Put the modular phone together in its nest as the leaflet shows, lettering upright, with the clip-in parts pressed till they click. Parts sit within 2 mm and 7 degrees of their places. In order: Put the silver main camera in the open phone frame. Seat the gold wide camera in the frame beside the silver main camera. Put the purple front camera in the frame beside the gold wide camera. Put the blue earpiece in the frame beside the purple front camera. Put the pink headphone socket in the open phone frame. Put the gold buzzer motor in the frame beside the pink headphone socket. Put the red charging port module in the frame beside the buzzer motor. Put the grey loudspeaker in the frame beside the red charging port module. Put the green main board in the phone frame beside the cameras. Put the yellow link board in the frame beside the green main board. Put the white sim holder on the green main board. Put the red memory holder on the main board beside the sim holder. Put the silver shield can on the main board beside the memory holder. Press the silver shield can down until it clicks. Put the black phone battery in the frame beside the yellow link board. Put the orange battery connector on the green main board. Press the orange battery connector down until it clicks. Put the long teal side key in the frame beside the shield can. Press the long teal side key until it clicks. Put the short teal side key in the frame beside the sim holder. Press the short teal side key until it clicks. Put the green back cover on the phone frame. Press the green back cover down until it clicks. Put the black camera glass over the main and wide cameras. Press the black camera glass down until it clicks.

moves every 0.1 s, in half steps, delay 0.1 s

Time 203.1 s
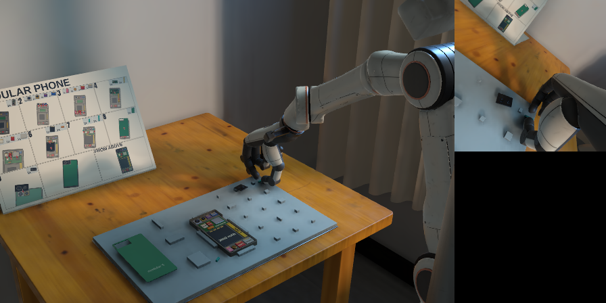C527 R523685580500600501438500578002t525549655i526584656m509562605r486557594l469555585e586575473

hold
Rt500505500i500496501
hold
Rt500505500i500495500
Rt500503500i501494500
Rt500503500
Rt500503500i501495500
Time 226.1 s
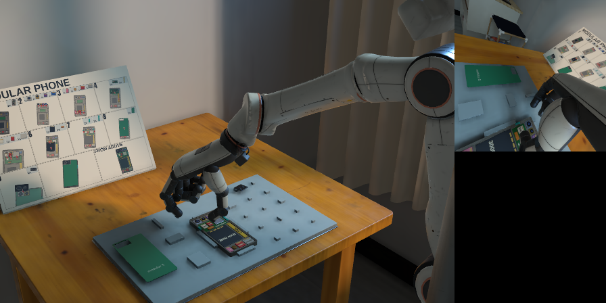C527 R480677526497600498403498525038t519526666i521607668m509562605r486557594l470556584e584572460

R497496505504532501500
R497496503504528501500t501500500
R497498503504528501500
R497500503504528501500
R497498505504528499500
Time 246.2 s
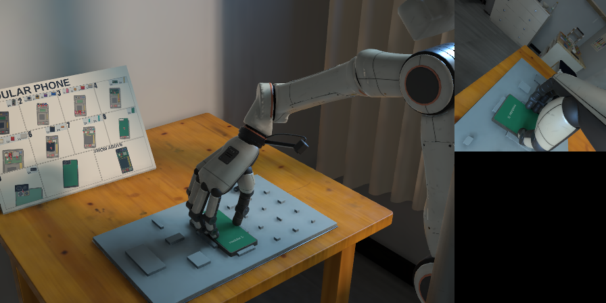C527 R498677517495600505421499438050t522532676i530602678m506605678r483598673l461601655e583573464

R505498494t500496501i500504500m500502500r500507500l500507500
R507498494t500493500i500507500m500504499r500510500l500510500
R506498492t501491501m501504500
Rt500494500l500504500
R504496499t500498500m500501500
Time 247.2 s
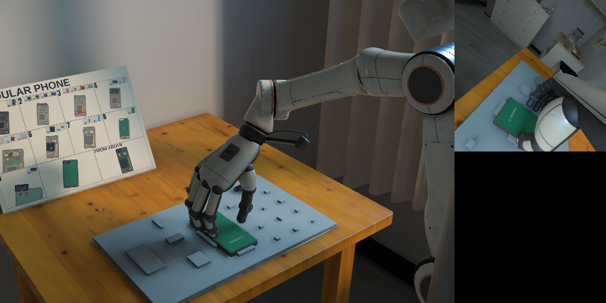C527 R499674516497600502421499438063t521524676i529608678m506609678r483610673l461612655e584573464

hold
R502500499500500500500
R502498499
Rt500503500i500498500m500497500r500497500l500497500
R499500502t500508500i500492500m500492500r500491500l500491500
R495502506t500501500i501500500m501500500r500494500l500495500
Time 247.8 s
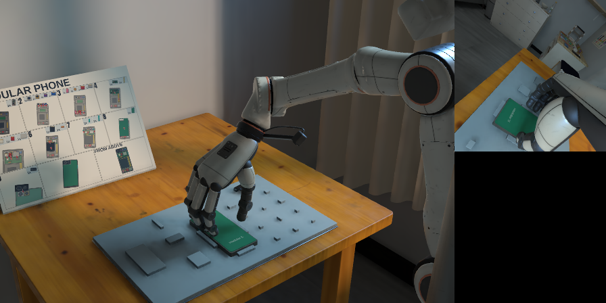C527 R499674516499600501421500439061t521526676i529607678m506607678r483608673l461610655e583574465

R491506513t500505500i500498500m500499500r500495500l500496500
R490508517500502500500i500497500m500496500r500497500l500497500
R492508515m500495500r500497500l500496500
R496504507501502502500t500504500i500495500m500495500
R499504502t500502500i500499500m499500500
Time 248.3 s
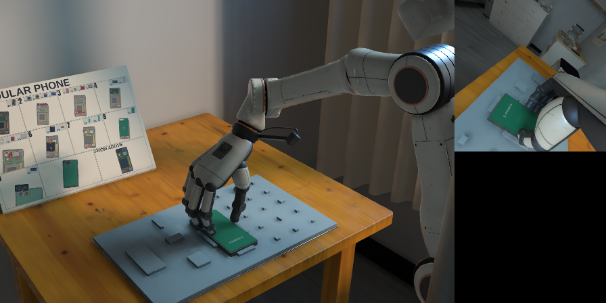C527 R496676519500600500420500440048t521532677i530601678m506601678r483600673l461602655e580575468

R502506499t500506499i500498500m500499500
R502506499t500499500i501500500
R502506499t500503500i500498500m500498500
R502510499t500506499i500496499m500498499
R502514499
R502520499m500498500
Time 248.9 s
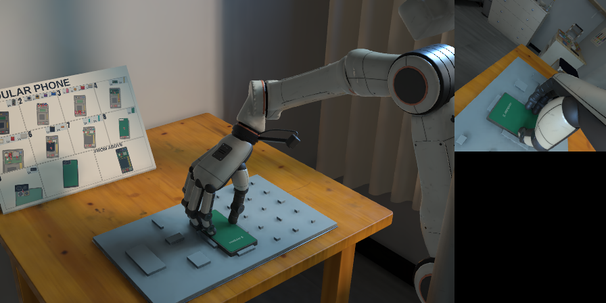C527 R496677520499600501420500440042t522535676i530599678m506598677r483599673l461602655e580575469

R502522499t500506499i500497500
R502524499
R502526499
hold
R504528499
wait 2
R504514499
R504502499
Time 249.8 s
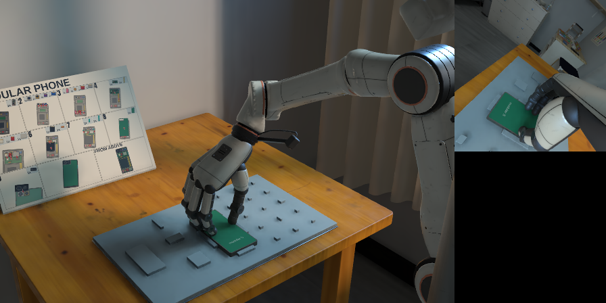C527 R496677520499600501420500440039t522536676i530597677m506597678r483599673l461602655e580575469

R502486499
R502472499i500498500
R502472499t499494501i500502500m500501500
R503484497
R502492499
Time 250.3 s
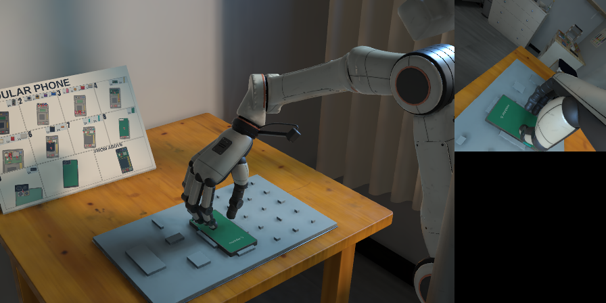C527 R496673520499600501420500440038t521538676i530596677m506597678r483599673l461602655e581575468

hold
hold
R502498499
Rt500497501i499505502m500498499r500499500
Rt500486503i498519504m501483488r500488494l501496499
Rt500469503i495530503m502469464r501468474l505476490
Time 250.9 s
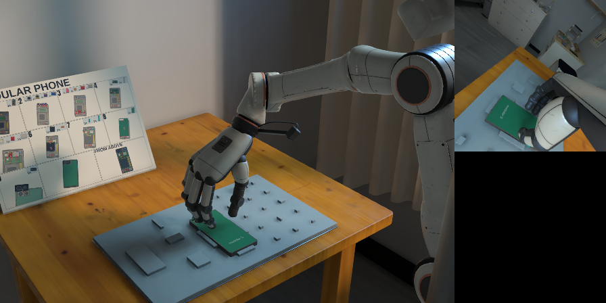C527 R496672520499600501420500440045t521533677i529601679m506596677r483599673l461601655e581575467

Rt501463500i493540497m502471445r503458444l509459468
Rt501466496i494527496m503483450r503473435l508462444
Rt501479496i497515497m501495471r502492453l504481444
Rt500489497i499507498m500497489l501495469
Rm500500493r500501495l501500492
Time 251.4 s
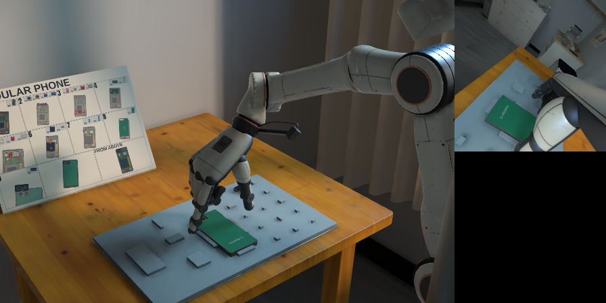C527 R496672520499600501420500440096t522486676i522645677m509561612r486556598l470555592e581575467

Rt500501500i500499500m500501495r500501497l500501496
R502498501500502500500t500507501i500491501
R503498503500504500500t500513501i500489501
R505500509500506500500t499515501i499488501
R506500515498510501500t499513500i499487500
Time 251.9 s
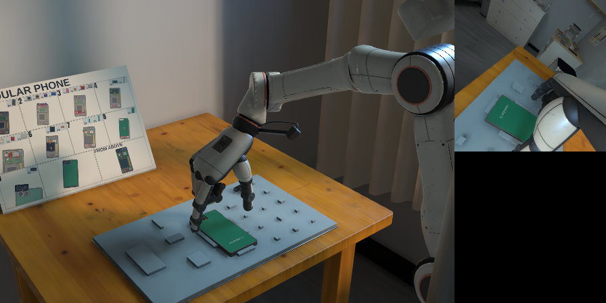C527 R496672520499600501419500442083t522495676i522637678m509562606r486557593l469556585e581575467

R508500521498514499500t500513500i500487500
R509500524498516499500t500513500i500489500
R507500525498518499500t500513500i500489500
R508500527499518498500t500511499i500488495
R509500524500518500500t500509495i500488490
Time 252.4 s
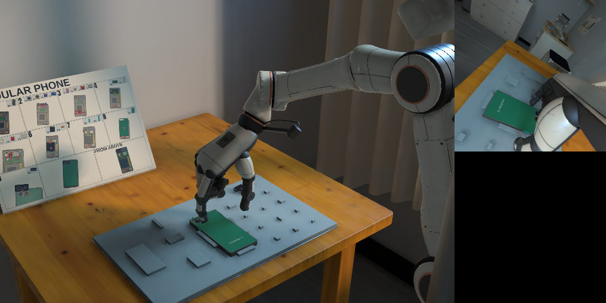C527 R498673527500600498411499454053t521516677i521617678m509562606r486557593l469556585e581575469

R510500526500518500500t501509489i502488481
R509500524498518501500t501509484i502489484
R509502524498518499500t500504491i502490490
R510502526498518499500t501504490i502490497
R508500527500518500500t502508493i501494499
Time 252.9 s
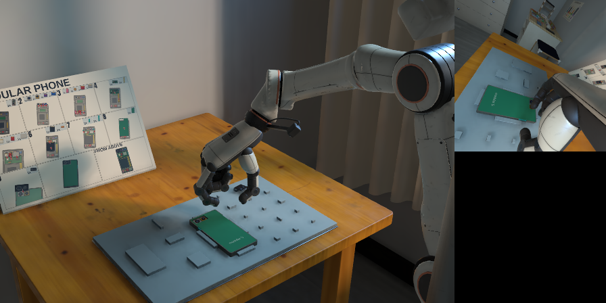C527 R500674534501600495404500470030t522529661i524597657m509562606r486557593l469556585e582575470

R509500524500518500500t502511494i501495500
R509500524498518501500t501510498i500496500
R509500524498516501500
R510500526499516498500t500502500
R509500524499518498500t500501500
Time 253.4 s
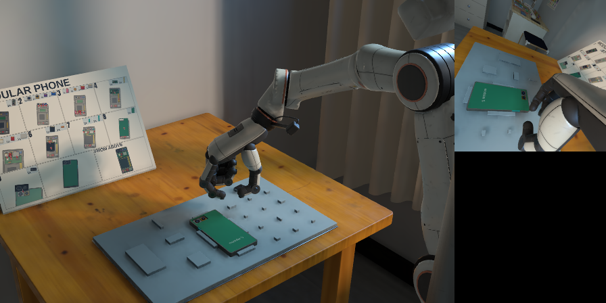C527 R502674541500600493401499487013t524541655i525590657m509562606r486557593l469556585e583575472

R509500524498518501500t500501500
R509500524498518501500t500499500
R509500524498518501500t500501499i500497499m500500498r500500499l501500498
R509500524500518500500t501500500i500499500m500500499r500500501l501500499
R510500526500518500500t500503499i500498499m500500499r500500499l500500499
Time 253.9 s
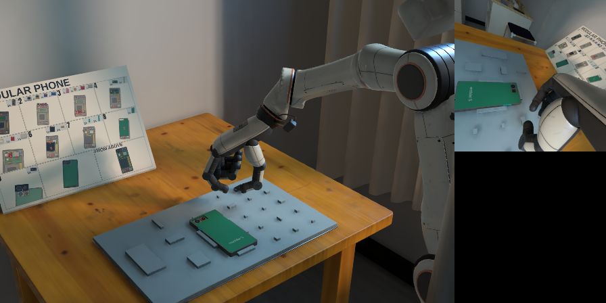C527 R504675548499600490400500504012t524542654i525588656m509562604r486557593l470556584e584576473

R509500524498518501500t500502500i500501500m500500501r500500501l500500501
R509500524498518501500
R509500524498518501500
R509500524498516501500
R510502526500518500500
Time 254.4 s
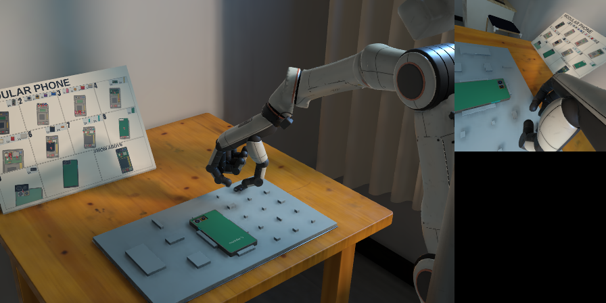C527 R506675555497599488402500521010t524544654i525589656m509561605r486557594l470556585e584576474

R510502526501518502500
R509500524499518502500
R509500524498518501500
R509500524498518501500
R509500524500518500500
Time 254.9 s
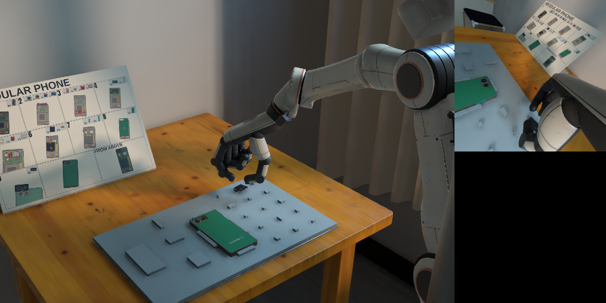C527 R508676562494599486407500537010t524544654i525589656m509561605r486557594l470556585e585577476

R509500524500518500500
R509498524499516502500
R509498522499516502500
R508500521500516500500
R506500513500510500500
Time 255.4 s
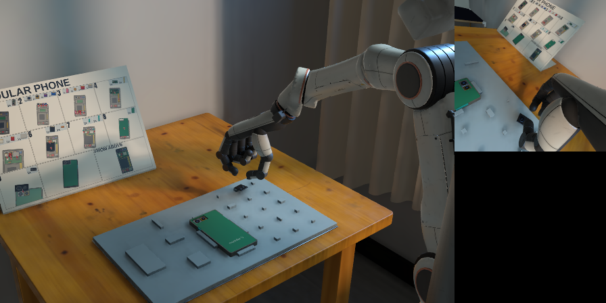C527 R510676569491598485415500552010t524544654i525589656m509561605r486557594l470556585e585577477

R505500509500506500500
hold
R502498499
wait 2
R501506496501500504500
R500516492500498506500
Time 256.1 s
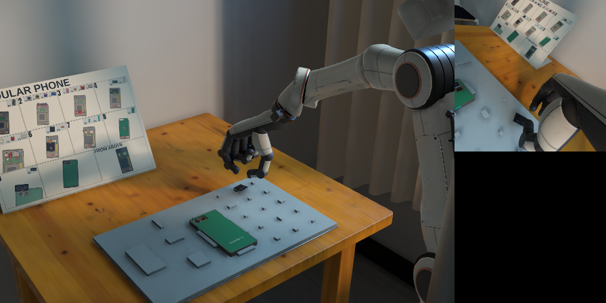C527 R510676571490598485417500556010t524544654i525589656m509561605r486557594l470556585e585577478

R499528490498496507500
R497534490498496507500
R498528492
R498516494
R501508496
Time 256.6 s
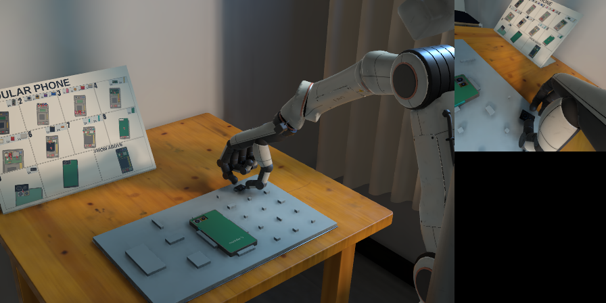C527 R509684569486598484416496553010t524544654i525589656m509561605r486557594l470556585e584578480

R501504498
hold
hold
Rt500502500i500498500
Rt500504500i500495500
hold
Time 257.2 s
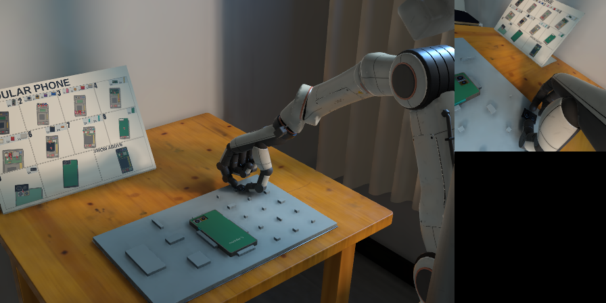C527 R509685569486598484416496553010t524544654i525589656m509561605r486557594l470556585e584578480

Rt500503500i500495500
Rt500498500i500499500
Rt500501499i500498499m500500499r500500498l500500498
Rt501502499i501497498m500500496r500500496l501500496
Rt501504499i501495498m500500495r500500496
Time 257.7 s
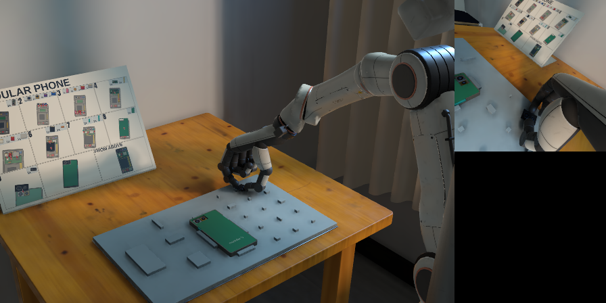C527 R509685569486598484416496553006t524546654i525585657m509561605r486557594l470556585e584578480

Rt501505498m500500495r500500496l501501496
Rt500505498i501495498m500500495r500500496l501501496
Rm500500496r500500496
R501498498m500500496r500501496l500501497
R501490498m500500496r499501496l500501497
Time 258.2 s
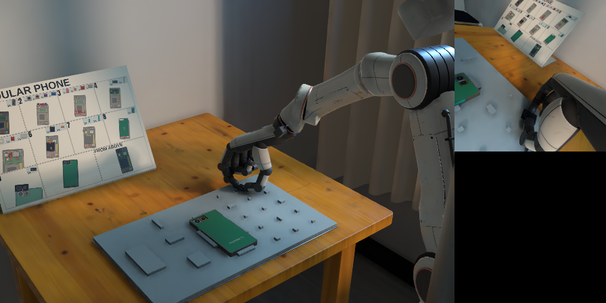C527 R509685569486598484416496554005t524547654i526585657m509562597r486557587l470557578e584578480

R499482496m500500496r499501496l500501497
R495472489502504499500i501494498m500501496r499501496l500501497
R489468478503506497500
R478468459505512496500t501505498m500502498r500502498l500501498
R464472442507518494500
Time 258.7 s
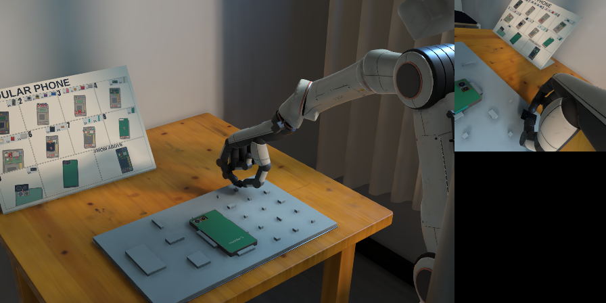C527 R508680566486598485417496556005t524547655i526584656m509562591r486558581l469559574e585577476

R463480438508520491500
R464488440508518491500i500496498r499502499
R464494440506518492500
R467496445506516492500
R468496447506516492500
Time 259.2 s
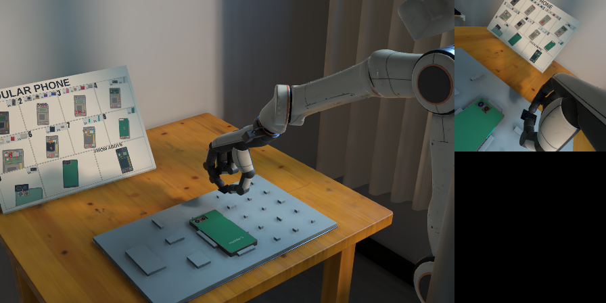C527 R498676551490599493428498569006t524547655i525584656m509564590r485561580l469560572e588572460

R470496453504516493500
R468498449504516493500
R468498449504516493500
R471498450504516493500
R477498463503512495500
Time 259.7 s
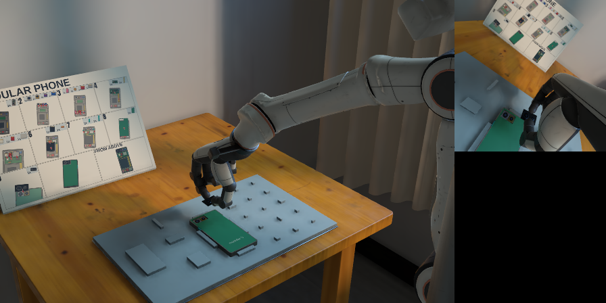C527 R489676537497600499440499580006t524547655i525584656m509564590r485561579l469560572e588571454

R485498477501508496500
R495500489
R501500496500500500500
hold
R502498499
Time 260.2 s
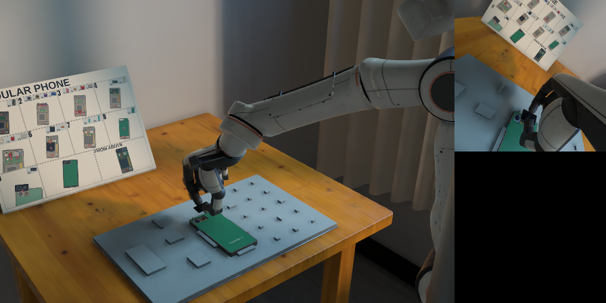C527 R485676532500600501445499584006t524547655i525584656m509564590r485561579l469560572e587571453

R501500502498500501500
R498504501494500500500
R496512499487502498500
R495520497485502498500
R496522499485502500500t501507497i500496499m500500499
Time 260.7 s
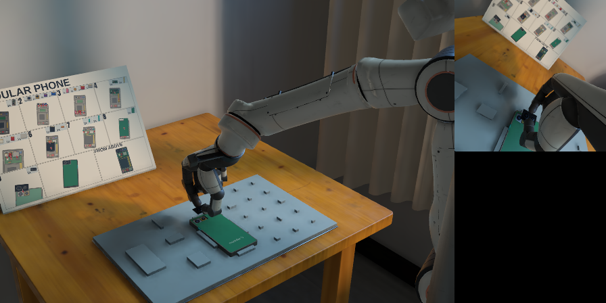C527 R484677531501600496446504584006t524547655i525584656m509564590r485561579l469560572e585572455

R498518499
R499514498
R501508498
Rt501504499i501497499
R502500499t500501500i500499500
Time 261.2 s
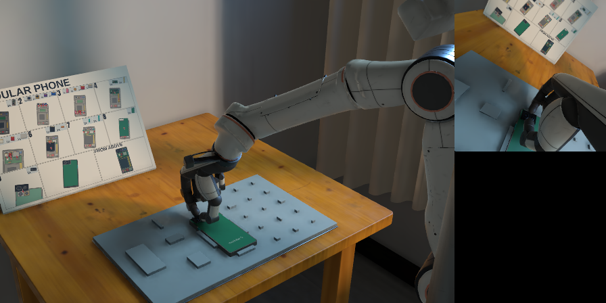C527 R483682531501599489446509584005t524548655i525584657m509564589r485561579l469560572e581572458

Rt500499500i500501500
Rt500498500i499502500
Rt500497500i499503500
Rt500496500i499504500
Rt500498500
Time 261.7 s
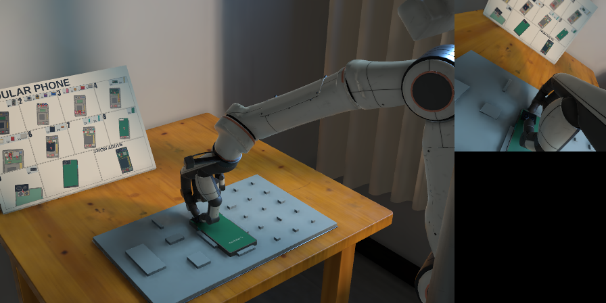C527 R483682531501599490446509584008t524546655i525585657m509564589r485561579l469560572e582572457

hold
Ri500502500m500499504r500499502l500499502
Rt500501500i500501500m500499507l500500504
Rm500499508r501496505l501497507
Rm500500508r500498508l501499505
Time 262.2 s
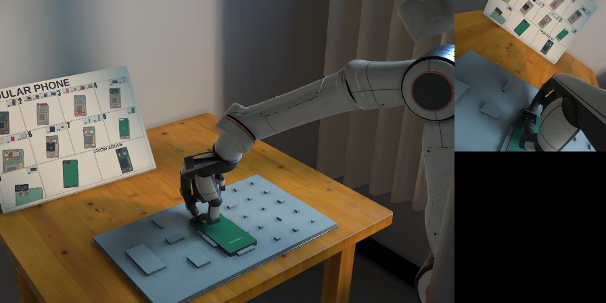C527 R483682531501599490446509584011t524544655i525589657m509563593r485560581l468559574e581572458

Rm500500508r500500506l501497507
R502496499m500500503r500500504l501498504
R502492499i500499500m500500503r500500503l501499504
R502490501m500500503r500500503l501500502
R499490504504500501500r500500503
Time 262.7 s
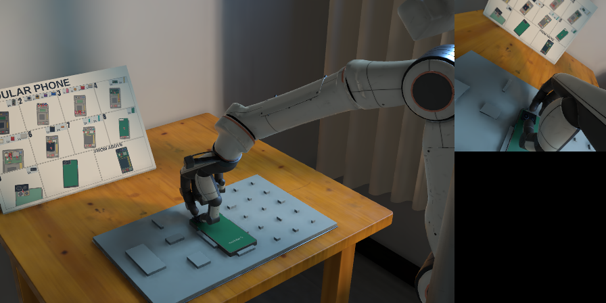C527 R483682531501599490446509584010t524544655i525589657m509562602r486558590l469555583e582572457

R498494507511500503500m500500502r500500503
R494496508516500504500r500499502
R493498510518500505500
R493500510518500503500
R496502507513500502500
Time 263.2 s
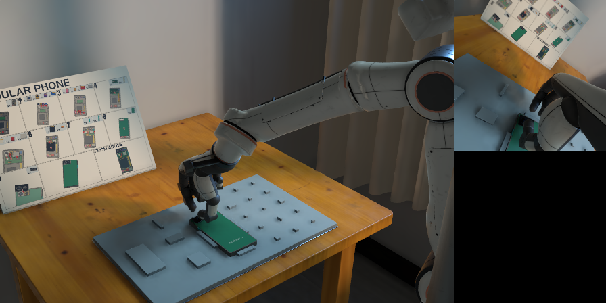C527 R482681533498600500446499584010t524544655i525589657m509562605r486557594l470555584e582572456

R499504502507500502500
R502504499
R502506499
R502508499
R504512499
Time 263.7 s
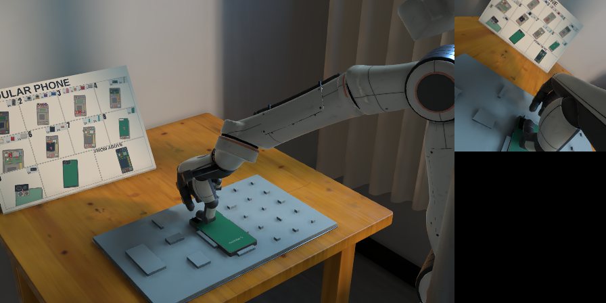C527 R481682534497600506446493584009t524545654i525589657m509562605r486557594l470555584e582572456

R504518499t501500501
R504522501
R504526501
R502528501t502498504
R502530501
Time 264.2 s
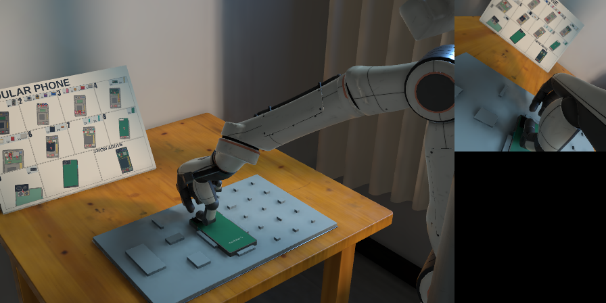C527 R481683534496600506446493584008t523546651i525589657m509562605r486557594l470555584e582572456

hold
Rt503497506
Rt503496507
hold
R505530503t504495508
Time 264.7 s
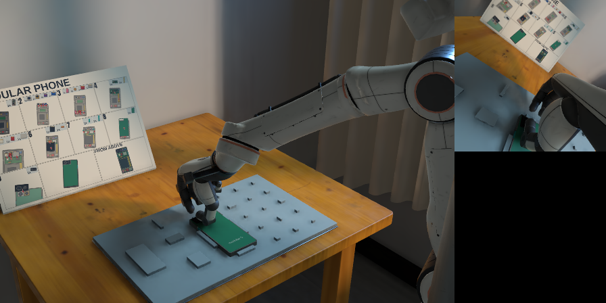C527 R481683534496600505446494584007t523547651i525589657m509562605r486557594l470555584e581572456

R505532503t504495509
R503536503t505494509
R503538503
R505540503t505494510
Rt505493510
hold
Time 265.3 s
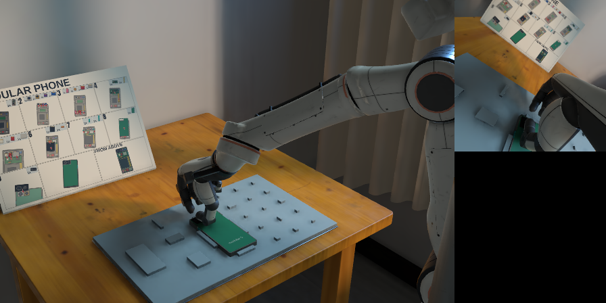C527 R481683534496600505446494584007t523547652i525589657m509562605r486557594l470555584e581572456

R503542503t506492510
Rt506491509
R503540503
R503532503
R505520503t507491509
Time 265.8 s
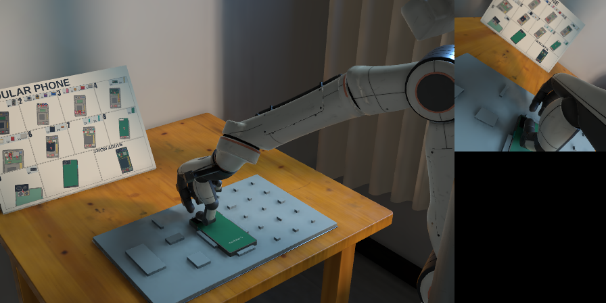C527 R481682534496600505446494584007t524547653i525589657m509562605r486557594l470555584e581572456

R502502501
R504486499t506486507i500504500
R507472494t504479504i499509500
R513460486502500499500t502474503i498514503
R520454475500500500500t494486507i497516513
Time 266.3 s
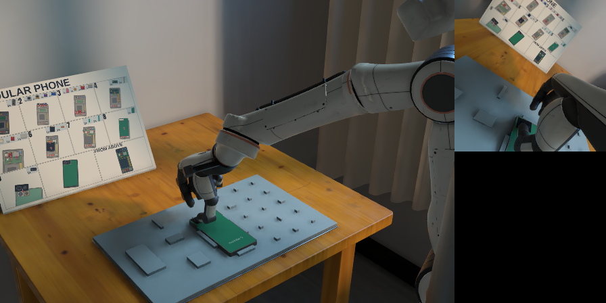C527 R482678533497600506446494584028t530530661i524595657m509562605r486557594l470555584e584572455

R527454465498500499500t493495513i498515520
R533456457t495502512
R536456452495500497500t497501508i500503507
R537456450t500499503
R538456451494500495500t501500500
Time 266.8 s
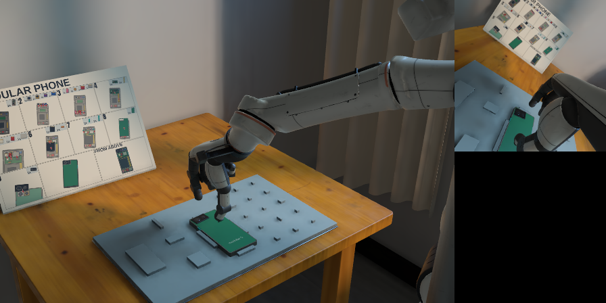C527 R490666523498600504446495584046t523520677i522613678m509562605r486557594l470555584e596570446

R535460454t502499500
R531468462495498497500t498500500
R519478474495498497500t497500500
R512486484
hold
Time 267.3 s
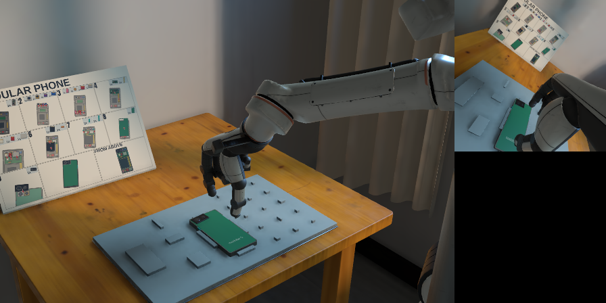C527 R497657513499600502446498584047t522520677i522613678m509562605r486557594l470555584e609571440

hold
hold
hold
hold
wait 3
R499502504t500501499i500497494
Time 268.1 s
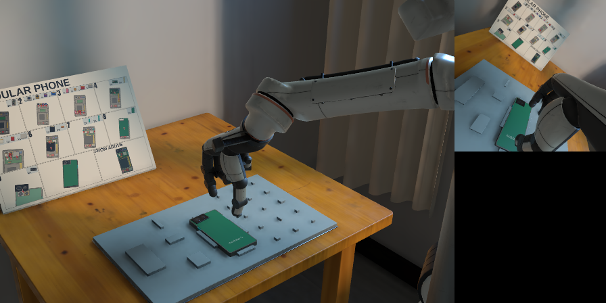C527 R497657512500600501446499584047t522520676i522613678m509562605r486557594l470555584e609571440

R496506507t500506491i500491483
R492514515500498500500t501511482i502489480
R490518522500496500500t501507484i502490486
R487522527500496500500i502490495
R486526529500496500500t501505494i501491499
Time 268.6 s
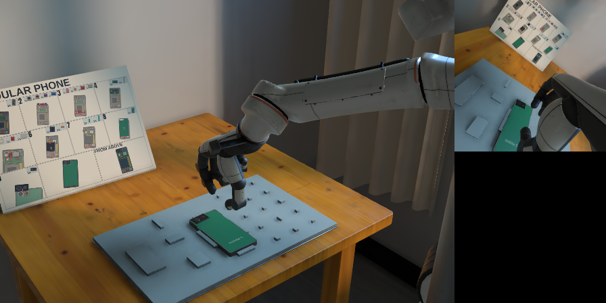C527 R495660516500600501444500583029t523530659i524598657m509562605r486557594l470555584e606570441

R484528530501494502500t502511496
R484526530501494502500t501511497i500496500
R484526532501496502500t501507499
R482526532502496501500t500502500i500498500
R484526532502496501500t500501500
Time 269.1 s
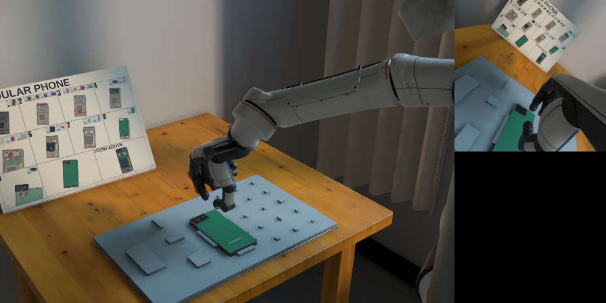C527 R490668524501600500440500580013t524542655i524590657m509562605r486557594l470555584e596570447

R486524529501496502500t500502500
R487524527501496502500t500500499i500498499
R488520524501496502500t500502499i501496498m500500498r500500497l500500498
R492512517t500501500i500499500m500500501r500500501l501500500
R496506509502498501500i500501500r500500501l500500501
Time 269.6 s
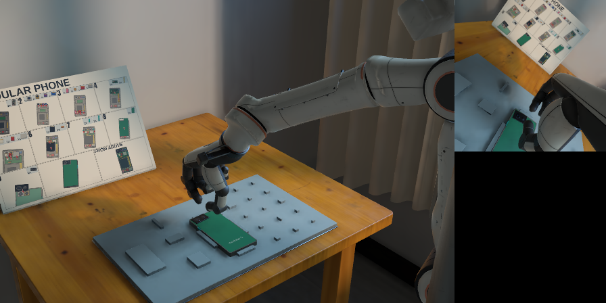C527 R486674532500600500437500578010t524543654i525587656m509562604r486557592l470556583e588571453

R499504504
Ri500501500
hold
hold
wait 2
R498504494
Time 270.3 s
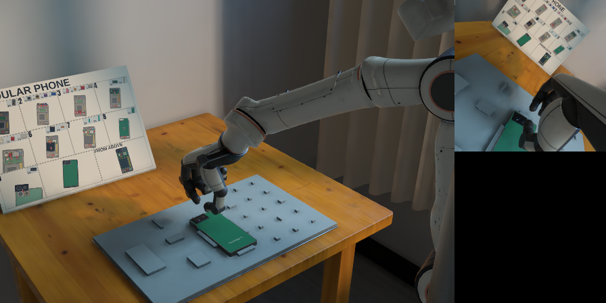C527 R485675533500600501437499577011t524544655i525589656m509562606r486557594l469555585e587571454

R493512490
R488522487500498500500
R488528489
R494524493
R499514498
